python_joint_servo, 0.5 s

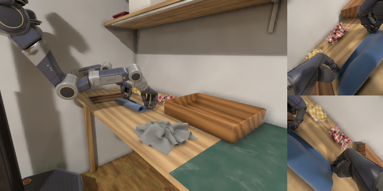R joints -19 37 38 68 3 -67 -42, 624 -171 778, 3 1 -100, 92 38 3, 0, tips 14 43 124, 21 49 125, 4 51 125, -12 47 122, -28 49 109. L joints -13 27 -14 76 -9 -67 25, 577 35 779, 3 0 -100, -100 6 -3, 0, tips 15 -37 126, 23 -51 125, 8 -49 126, -10 -43 56, -22 -42 51. Torso joints 554. Base. Camera 226 -893 1070, 44 86 -27, 89 -46 1
right.servo_j([-0.337, 0.642, 0.663, 1.182, 0.052, -1.170, -0.725])
right.gripper.move(0.000)
right.move_thumb(0.014, 0.043, 0.124)
right.move_index(0.021, 0.049, 0.125)
right.move_middle(0.004, 0.051, 0.125)
right.move_ring(-0.012, 0.047, 0.122)
right.move_little(-0.028, 0.049, 0.109)
left.servo_j([-0.218, 0.475, -0.247, 1.329, -0.157, -1.161, 0.430])
left.gripper.move(0.000)
left.move_thumb(0.015, -0.037, 0.126)
left.move_index(0.023, -0.051, 0.125)
left.move_middle(0.008, -0.049, 0.126)
left.move_ring(-0.010, -0.043, 0.056)
left.move_little(-0.022, -0.042, 0.051)
torso.move(0.554)
base.move(0.000, 0.000, 0.000)

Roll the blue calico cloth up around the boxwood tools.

right.servo_j([-0.337, 0.642, 0.663, 1.181, 0.052, -1.169, -0.726])
right.move_thumb(0.017, 0.059, 0.117)
right.move_index(0.020, 0.039, 0.121)
right.move_middle(0.005, 0.045, 0.123)
right.move_ring(-0.012, 0.048, 0.122)
right.move_little(-0.028, 0.050, 0.109)
left.move_thumb(0.017, -0.061, 0.117)
left.move_index(0.021, -0.042, 0.122)
left.move_middle(0.006, -0.039, 0.121)
